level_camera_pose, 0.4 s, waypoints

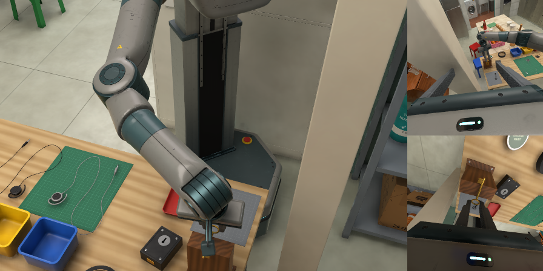R 26 907 612, 7 92 38, -98 -1 19, 26. L 256 492 948, -28 53 -80, -91 11 39, 128. Camera 1064, 0 71 70, 100 0 0
R506727403507592538402499519026 L564623487472553420409511539128

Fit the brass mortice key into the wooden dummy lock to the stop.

R506728403507593537402500519044
